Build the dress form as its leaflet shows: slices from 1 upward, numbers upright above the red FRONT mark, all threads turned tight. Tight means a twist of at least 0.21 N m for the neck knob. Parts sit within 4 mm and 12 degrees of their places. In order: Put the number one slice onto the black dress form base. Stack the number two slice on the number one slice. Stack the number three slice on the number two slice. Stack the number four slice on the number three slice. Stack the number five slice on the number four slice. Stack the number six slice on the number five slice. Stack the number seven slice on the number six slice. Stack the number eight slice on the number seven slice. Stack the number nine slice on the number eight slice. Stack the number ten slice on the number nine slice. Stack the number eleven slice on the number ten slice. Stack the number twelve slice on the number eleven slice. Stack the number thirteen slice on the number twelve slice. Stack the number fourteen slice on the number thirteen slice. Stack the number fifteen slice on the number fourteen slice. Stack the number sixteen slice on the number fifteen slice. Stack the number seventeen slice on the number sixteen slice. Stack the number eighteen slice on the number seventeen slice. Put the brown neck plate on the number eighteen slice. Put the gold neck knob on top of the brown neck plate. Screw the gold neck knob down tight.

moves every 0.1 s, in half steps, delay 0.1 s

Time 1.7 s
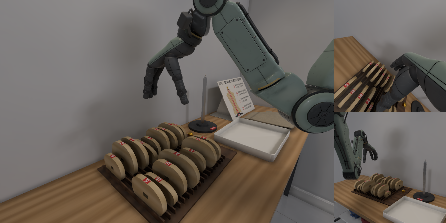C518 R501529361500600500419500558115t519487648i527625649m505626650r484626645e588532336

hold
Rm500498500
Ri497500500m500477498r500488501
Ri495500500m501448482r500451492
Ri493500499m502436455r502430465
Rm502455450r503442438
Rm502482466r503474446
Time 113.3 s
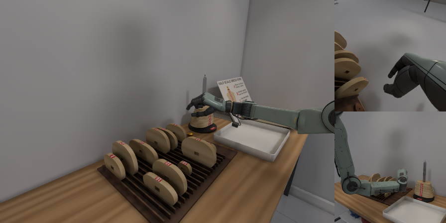C518 R531566434425554538440420494012t520534648i520578650m508553589r487548580e623540340

R417492444506470475500
R416492443504470476500
R416492443504472476500
R414494441506474475500
R416492440506474475500
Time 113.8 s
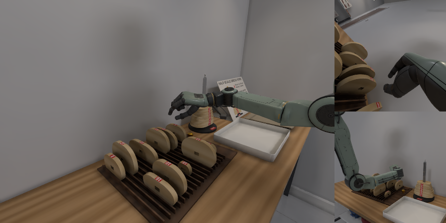C518 R508565418432569523427438472012t520534648i520578650m508553589r487548580e617538345

R418492440506474475500
R421492440506476475500
R423492441504478473500
R424492440504478473500
R427492440507480473500
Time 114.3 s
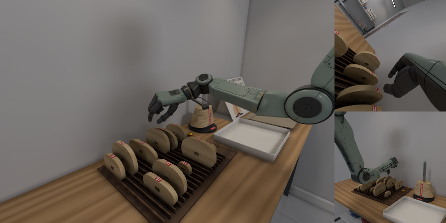C518 R487564401447584514422459452012t520534648i520578650m508553589r487548580e603535353

R433492440507482473500
R435490440507482476500
R440492442507484476500
R442494444507486476500
R447494446506488477500
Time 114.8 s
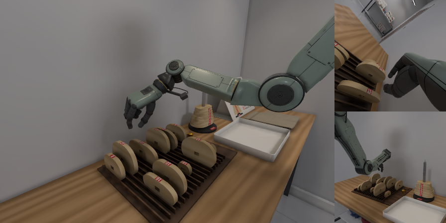C518 R469563385467594514424483437012t520534648i520578650m508553589r487548580e583526356

R452494449506490477500
R457496450507490479500
R461498454507490482500
R466502457506492483500
R471504462504494484500
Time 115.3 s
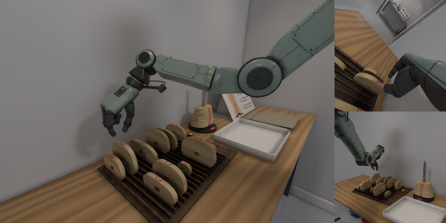C518 R457563371487597518430504429012t520534648i520578650m508553589r487548580e562513354

R476508467506494486500
R480510472506494489500
R485516476503496492500
R490520484503498494500
R494522491
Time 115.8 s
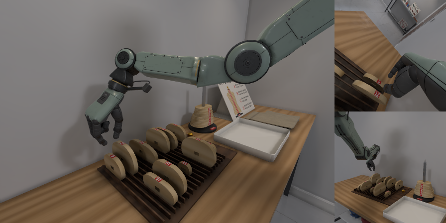C518 R453566364496598522433514427012t520534648i520578650m508553589r487548580e554506352

R499524499
R501518501
R501508501
R500504500
hold
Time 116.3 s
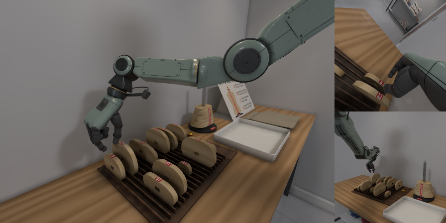C518 R452571363497597522434514427012t520534648i520578650m508553589r487548580e553505351

hold
hold
R500510500
R501524499
R501534499
R500542500
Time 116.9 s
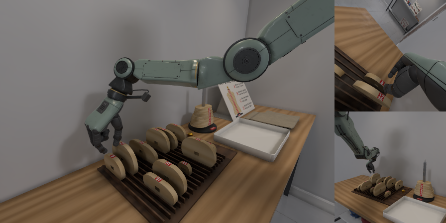C518 R452574363497597522434514427012t520534648i520578650m508553589r487548580e552504352

R500544500
R501544501
R501532501
R500516500
hold
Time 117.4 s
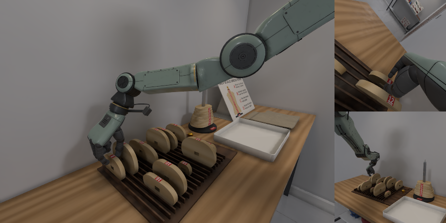C518 R453585363497597522434514427012t520534648i520578650m508553589r487548580e550502352

R500502500
hold
hold
Rt499501500i500497500
Rt500504500i501494500
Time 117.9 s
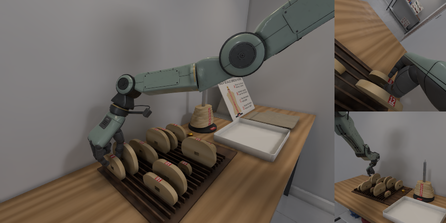C518 R452585363496597522434514427012t520534648i520578650m508553589r487548580e550502352

Ri501494500
Rt500504500i501494500
Rt500504500i501494500
Rt499500500i500498499
Rt500507498i501492497m500499499r500500499
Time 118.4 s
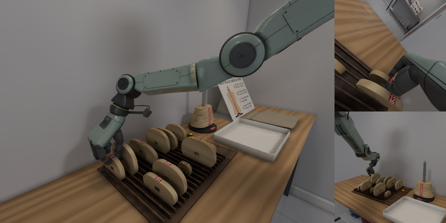C518 R452585363496597522434514427005t520538649i522571651m508553589r487548580e550502352

R500500500t501515495i502485494m500500496r500500496
R500498500t502520493i503481493
R500490500m500500496r500500496
R500482500t502519494i503480493m500500496r500500497
R500468500m500500496r500500497
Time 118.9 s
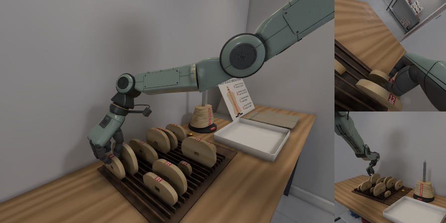C518 R452584363496597522434514427002t520540648i521570650m508553584r487548575e551502352

R501456501m500500496r500501497
R499450504500500506500
R493450507499504510500m500500496r500501497
R493454513497506514500
R493454518496508518500m500500497r500501497
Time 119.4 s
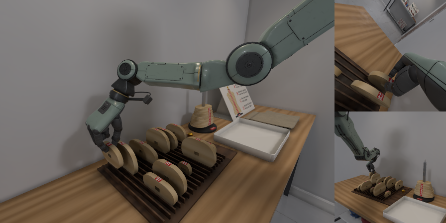C518 R451572364491597521432510428002t519540648i521569650m508553578r487550570e555507352

R497456525494510523500
R500454531494512525500
R505456537496512527500t503519494m500501499r500501499
R510456541494512528500
R518458547494514531500
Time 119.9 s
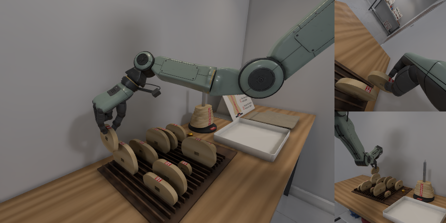C518 R450559372471594519425490435002t519540648i521569650m508554576r487551568e565516353

R525460551494516531500
R534462554494516531500
R539462557496516532500
R546464561496516532500
R550464563494516531500
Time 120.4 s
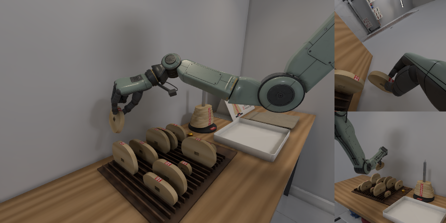C518 R458547387447582520423463448003t519540648i521569650m508554576r487551567e581526354

R558464564494518531500
R563464564496518532500
R569466564496520532500
R573468566497520531500
R576468566496520530500
